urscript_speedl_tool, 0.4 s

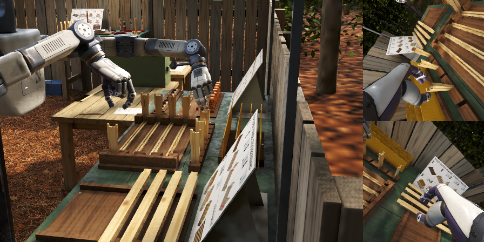R -186 347 1259, 0 100 0, 98 0 -18, 28, tips 15 25 124, 24 68 126, 6 68 125, -10 40 66, -21 39 59. L 86 453 1624, 33 94 -6, 18 0 98, 29, tips 15 -25 124, 24 -69 125, 6 -69 125, -10 -40 66, -21 -39 59. Base. Camera 603, 0 30 95, 100 0 0

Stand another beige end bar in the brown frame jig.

speedl(in_tool([0.000, 0.000, 0.000, 0.00, 0.00, 0.00]), a=5) # right
rq_move(181) # right
set_thumb([0.000, 0.000, 0.000]) # right
set_index([0.000, 0.000, 0.000]) # right
set_middle([0.000, 0.000, 0.000]) # right
set_ring([0.000, 0.000, 0.000]) # right
set_little([0.000, 0.000, 0.000]) # right
speedl(in_tool([0.022, 0.000, 0.046, -0.02, -0.02, -0.02]), a=5) # left
rq_move(207) # left
set_thumb([0.000, -0.016, 0.001]) # left
set_index([0.001, 0.020, 0.000]) # left
set_middle([-0.001, 0.018, -0.001]) # left
set_ring([0.000, 0.000, 0.000]) # left
set_little([0.000, 0.000, 0.000]) # left
set_base([0.000, 0.000, 0.000])
